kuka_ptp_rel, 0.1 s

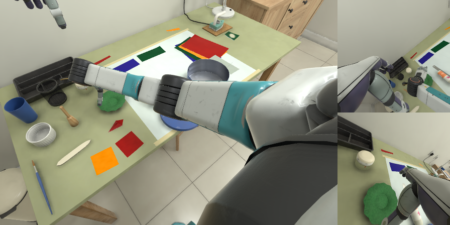R joints 49 10 -46 54 2 -75 75, 667 -158 83, -1 0 -100, 76 -65 -1, 93, tips 15 -37 105, 21 130 99, 4 132 103, -12 132 99, -32 124 76. L joints 96 8 -75 89 58 -98 74, 548 -96 469, 0 0 -100, -100 0 0, 93, tips 15 10 122, 21 -103 119, 4 -105 123, -13 -106 119, -28 -102 98. Torso joints 480. Camera 94 -46 639, 45 -37 -81, -63 -78 0

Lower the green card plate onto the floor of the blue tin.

R: PTP_REL {A1 0.08, A2 -0.42, A3 -0.08, A4 -1.15, A5 -0.20, A6 0.77, A7 0.18}
L: PTP_REL {A1 -0.02, A2 0.06, A3 0.01, A4 0.00, A5 0.01, A6 0.04, A7 -0.05}
